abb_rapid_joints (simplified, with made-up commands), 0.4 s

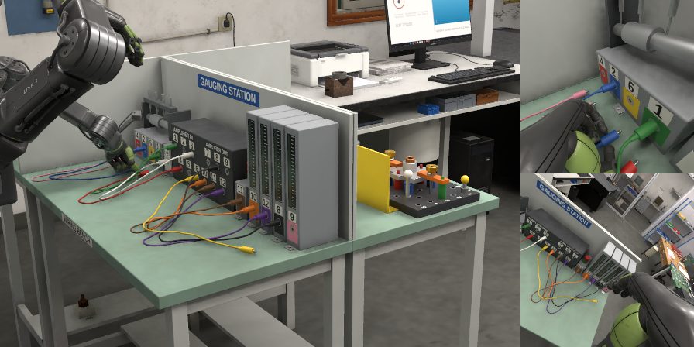R joints 142 49 -77 120 111 -106 75, 302 -166 440, 0 0 -100, 100 0 0, 96, tips 15 -12 123, 21 106 124, 4 106 125, -13 107 122, -28 104 102. L joints 90 53 -123 89 -141 62 -26, 581 415 1, 48 -11 -87, -17 -98 3, 9, tips 17 -30 106, 18 -64 108, 7 -43 74, -10 -40 66, -22 -39 60. Torso joints 376. Base. Camera -246 -1670 710, 49 81 -31, 85 -52 -3
T_ROB_R: MoveAbsJ [142.1,49.2,-77.3,119.7,111.2,-105.6,74.6], v10, fine, tool0;
T_ROB_R: g_MoveTo 96.0;
T_ROB_R: Set_thumb [15.0,-12.0,123.1];
T_ROB_R: Set_index [21.1,105.6,124.2];
T_ROB_R: Set_middle [4.0,106.3,125.3];
T_ROB_R: Set_ring [-12.5,106.7,121.6];
T_ROB_R: Set_little [-28.1,104.4,102.2];
T_ROB_L: MoveAbsJ [90.3,53.3,-122.6,89.4,-141.3,62.2,-26.3], v10, fine, tool0;
T_ROB_L: g_MoveTo 9.1;
T_ROB_L: Set_thumb [17.4,-29.8,106.2];
T_ROB_L: Set_index [17.8,-64.5,107.9];
T_ROB_L: Set_middle [6.6,-43.3,74.1];
T_ROB_L: Set_ring [-10.0,-40.1,66.1];
T_ROB_L: Set_little [-21.6,-38.9,59.5];
Set_torso [375.5];
Set_base [0.0,0.0,0.0];

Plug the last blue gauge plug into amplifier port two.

T_ROB_R: MoveAbsJ [142.1,49.2,-77.3,119.6,111.2,-105.6,74.5], v10, fine, tool0;
T_ROB_L: MoveAbsJ [89.8,53.1,-122.6,89.1,-141.6,62.1,-26.1], v10, fine, tool0;
T_ROB_L: Set_middle [6.5,-43.3,74.2];
T_ROB_L: Set_ring [-10.1,-40.2,66.2];
T_ROB_L: Set_little [-21.4,-38.9,59.6];
